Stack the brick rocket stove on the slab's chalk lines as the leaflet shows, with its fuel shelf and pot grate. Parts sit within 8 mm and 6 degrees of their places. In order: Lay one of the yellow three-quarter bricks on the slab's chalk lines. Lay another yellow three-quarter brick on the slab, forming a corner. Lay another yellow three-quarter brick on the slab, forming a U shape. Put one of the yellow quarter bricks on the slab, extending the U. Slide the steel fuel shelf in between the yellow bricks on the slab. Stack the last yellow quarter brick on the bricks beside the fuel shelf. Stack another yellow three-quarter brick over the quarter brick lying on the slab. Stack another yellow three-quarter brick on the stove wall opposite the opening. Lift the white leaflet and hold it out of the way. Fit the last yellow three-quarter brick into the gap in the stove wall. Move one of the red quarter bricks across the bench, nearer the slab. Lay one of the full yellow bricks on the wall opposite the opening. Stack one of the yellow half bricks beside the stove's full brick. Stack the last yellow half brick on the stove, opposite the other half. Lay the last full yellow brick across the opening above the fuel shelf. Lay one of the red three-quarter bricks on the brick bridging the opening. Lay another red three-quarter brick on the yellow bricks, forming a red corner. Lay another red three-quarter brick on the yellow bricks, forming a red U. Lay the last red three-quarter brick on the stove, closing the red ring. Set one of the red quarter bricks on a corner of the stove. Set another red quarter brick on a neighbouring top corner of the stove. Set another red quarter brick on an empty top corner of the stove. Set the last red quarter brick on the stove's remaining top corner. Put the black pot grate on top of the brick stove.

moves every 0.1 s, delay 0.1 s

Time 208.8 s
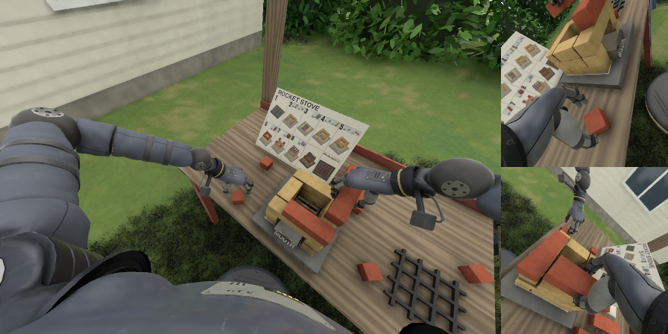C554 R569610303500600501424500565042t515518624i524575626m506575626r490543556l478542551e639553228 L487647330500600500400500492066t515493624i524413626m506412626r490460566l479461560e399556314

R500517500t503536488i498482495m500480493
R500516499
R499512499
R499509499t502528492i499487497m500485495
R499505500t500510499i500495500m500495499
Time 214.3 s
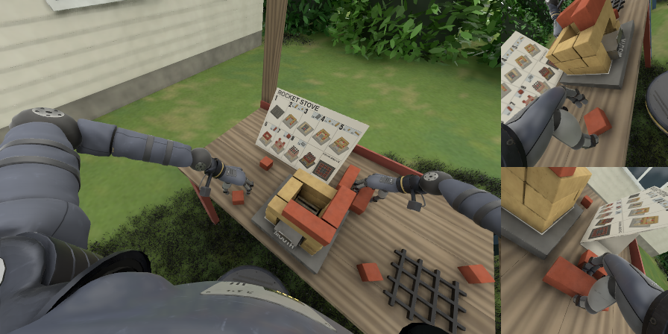C554 R618654330501600500426501567042t515519624i524576625m507576625r490541558l478540553e633571246 L487648330499600500400499492066t515493624i524413626m506412626r490460566l479461560e398556314

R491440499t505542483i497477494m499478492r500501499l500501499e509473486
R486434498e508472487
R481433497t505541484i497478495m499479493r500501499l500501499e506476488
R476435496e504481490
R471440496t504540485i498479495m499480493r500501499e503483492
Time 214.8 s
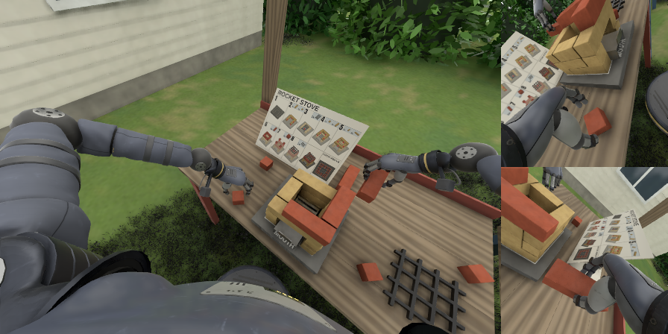C554 R612622329501600500426500567042t515519624i523576625m507576625r490542557l478542551e637558238 L487648330499600500400500492066t515493624i524413626m506412626r490460566l479461560e399556314

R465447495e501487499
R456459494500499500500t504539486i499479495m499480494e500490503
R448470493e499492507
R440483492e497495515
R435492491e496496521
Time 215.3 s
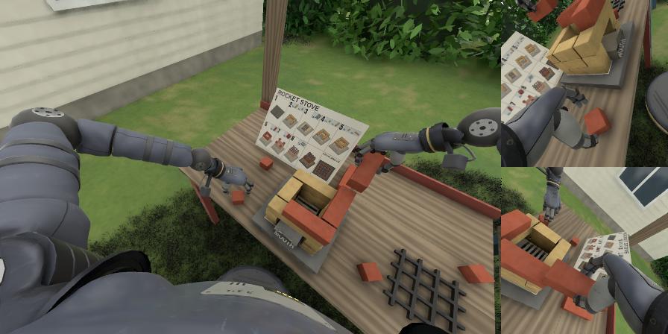C554 R588599326501600501426500567042t515519624i524576625m507576625r490543556l478542551e638551238 L487648330500600500400500492066t515493624i524413626m506412626r490460566l479461560e399556314

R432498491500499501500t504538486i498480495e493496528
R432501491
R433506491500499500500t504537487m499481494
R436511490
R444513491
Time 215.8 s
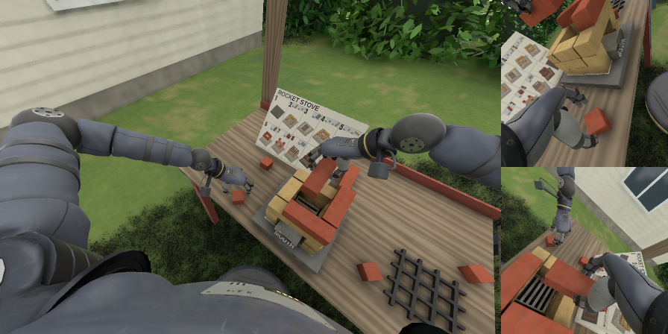C554 R551601321502600501424501565042t515519624i523576625m507576625r490543556l478542551e633550254 L487648330499600500400500492066t515493624i524413626m506412626r490460566l479461560e399556314

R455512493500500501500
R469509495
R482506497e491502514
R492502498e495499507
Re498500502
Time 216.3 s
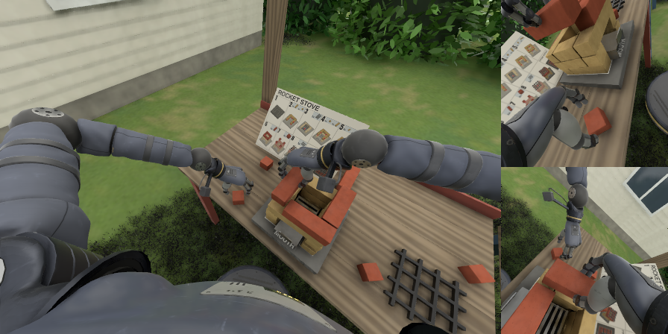C554 R533607318501600500424501565042t516519624i523576625m507576625r490543556l478542551e625553270 L488647330500600500400500492066t515493624i524413626m506412626r490460566l479461560e399556314

hold
hold
hold
hold
R499502499
R499507499
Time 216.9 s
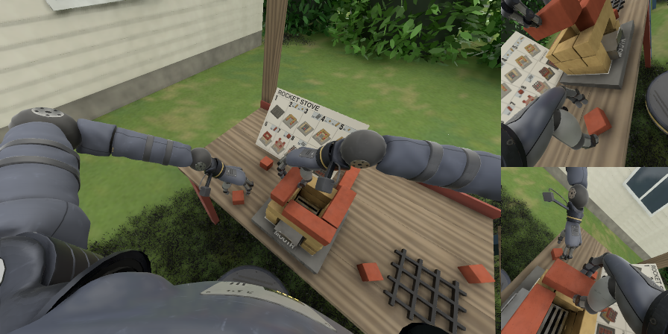C554 R532607318501600501424500565042t516519624i523576625m507576625r490543556l478542551e624554271 L487648330500600500400500492066t515493624i524413626m506412626r490460566l479461560e399556314

R499511499
R500513499
R500514499
R500513499
R500510499
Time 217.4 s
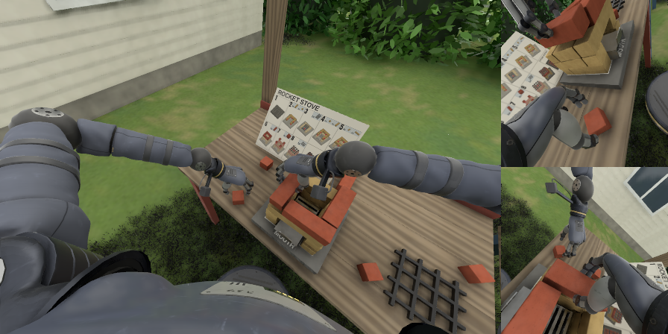C554 R532614318501600500424501565042t516519624i523576625m507576625r490543556l478542551e624558271 L487647330500600500400500492066t515493624i524413626m506412626r490460566l479461560e399556314

R500508500t502528492i499485497m499486496
R500504500t500510498i500495499m499495499
R500501499t500499500i500501500m500501500
R500500499t500498500i500502500m500502500
Rt500498500i500504500m500503500
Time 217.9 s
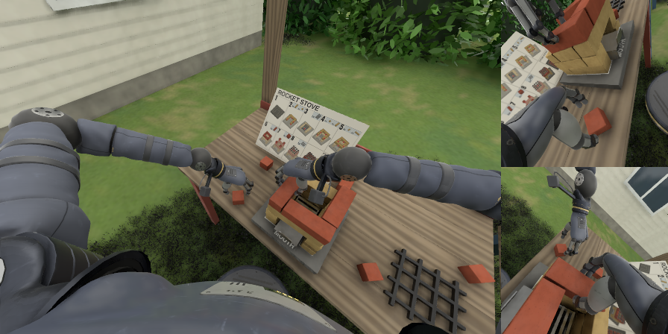C554 R532618318501600501424500565045t515517625i524577625m507577626r490543556l478542551e624560270 L487647330500600500400500492066t515493624i524413626m506412626r490460566l479461560e399556314

Rt500497500i500504500m500504500
Rt500489499i500510500m500510499r500500503l501498502
R500500500t500492500i500507500m500507500r500499504l501498505
Rt500495500i500503500m500503500r500498507l500499504
Rm499499500r500499504l500499503
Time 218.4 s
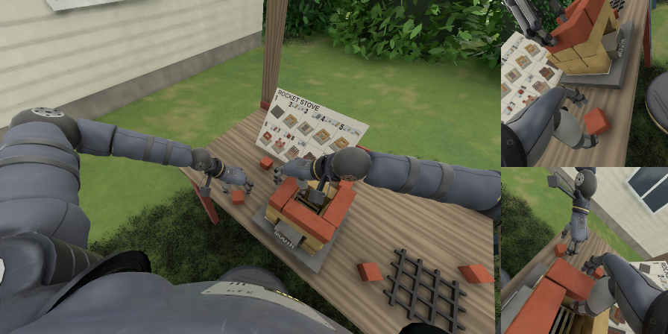C554 R532618318501600501424500565062t515509624i524586625m507586625r490542558l479540553e624560271 L487648330500600500400500492066t515493624i524413626m506412626r490460566l479461560e399556314

R500496500t500501500i500498500r499501503l500500502
R501490500r500500502e501492500
R506483502r500500502l500500502e505486496
R514477506
R525473511t500503500i500499500m500499500r500499502l501500502
